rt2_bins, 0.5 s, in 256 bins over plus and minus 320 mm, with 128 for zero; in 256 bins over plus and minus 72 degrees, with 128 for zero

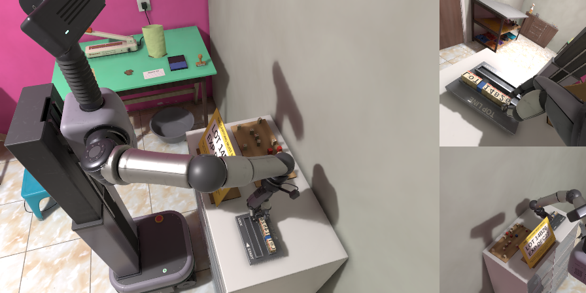R 473 -293 41, 10 -37 -92, -99 -1 -10, 6, tips 13 26 104, 13 51 105, 5 38 53, -8 36 47. Base. Camera 264 -672 899, 14 63 -76, 97 -23 -2

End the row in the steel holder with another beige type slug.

0 128 128 128 128 128 128 222 128 127 128 128 130 128 128 128 129 128 128 129 128 128 128
